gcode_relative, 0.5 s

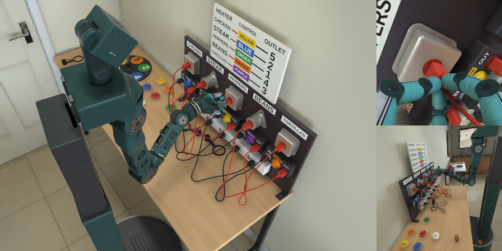R 556 126 314, 89 11 -44, -44 -5 -90, 4, tips 0 -6 149, 10 6 151, -11 6 150. Base. Camera -95 -730 1308, 33 59 -73, 88 -47 1

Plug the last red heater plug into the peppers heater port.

G91 G1 X-22.8 Y-3.7 Z19.8 A0.0 B0.2 C-0.3 S36.4
M100 (thumb) 0.0 -22.1 4.0
M100 (index) 23.1 13.1 5.1
M100 (middle) -21.3 12.2 5.3
M100 (base) 0.4 0.0 0.0
